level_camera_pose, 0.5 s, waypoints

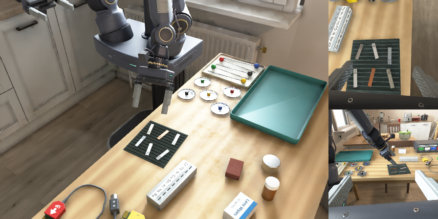R -388 392 1023, 82 17 -55, -55 -4 -83, 110. L -56 581 712, -20 79 -58, -82 19 54, 105. Camera 689, -1 64 77, 100 2 0
R403598506582517445445496417110 L486645428480579442418519554105

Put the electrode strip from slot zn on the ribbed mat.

L486645428480579442418519553110
